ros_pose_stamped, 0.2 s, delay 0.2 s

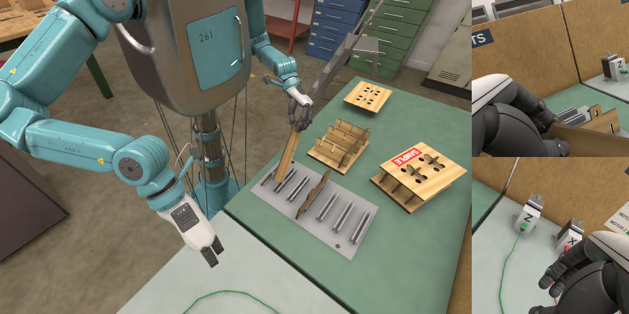R 450 -396 1116, 3 14 -99, 97 -26 0, 23, tips 15 28 124, 21 65 126, 4 66 125. L 378 82 1067, 26 -50 -82, -94 7 -34, 0, tips 16 -38 124, 22 -54 125, 4 -52 125. Base. Camera 622 -494 1587, -45 49 -74, 75 66 -2
right_pose: {position: {x: 0.4504, y: -0.3964, z: 1.1165}, orientation: {x: -0.791, y: -0.607, z: -0.055, w: 0.044}}
right_gripper: {position: 0.0225}
right_thumb: {thumb_x: 0.0148, thumb_y: 0.0280, thumb_z: 0.1245}
right_index: {index_x: 0.0209, index_y: 0.0653, index_z: 0.1257}
right_middle: {middle_x: 0.0038, middle_y: 0.0658, middle_z: 0.1250}
left_pose: {position: {x: 0.3782, y: 0.0822, z: 1.0675}, orientation: {x: 0.617, y: -0.729, z: 0.288, w: 0.069}}
left_gripper: {position: 0.0004}
left_thumb: {thumb_x: 0.0162, thumb_y: -0.0375, thumb_z: 0.1242}
left_index: {index_x: 0.0223, index_y: -0.0537, index_z: 0.1252}
left_middle: {middle_x: 0.0044, middle_y: -0.0521, middle_z: 0.1248}
base: {forward: 0.0000, left: 0.0000, turn_left: 0.000}

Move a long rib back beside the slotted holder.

right_gripper: {position: 0.0228}
right_thumb: {thumb_x: 0.0147, thumb_y: 0.0278, thumb_z: 0.1245}
right_index: {index_x: 0.0209, index_y: 0.0647, index_z: 0.1257}
right_middle: {middle_x: 0.0037, middle_y: 0.0658, middle_z: 0.1250}
left_pose: {position: {x: 0.3879, y: 0.0828, z: 1.0682}, orientation: {x: 0.627, y: -0.724, z: 0.271, w: 0.094}}
left_gripper: {position: 0.0003}
left_thumb: {thumb_x: 0.0179, thumb_y: -0.0566, thumb_z: 0.1170}
left_index: {index_x: 0.0208, index_y: -0.0437, index_z: 0.1211}
left_middle: {middle_x: 0.0043, middle_y: -0.0446, middle_z: 0.1209}
base: {forward: 0.0000, left: 0.0001, turn_left: 0.000}
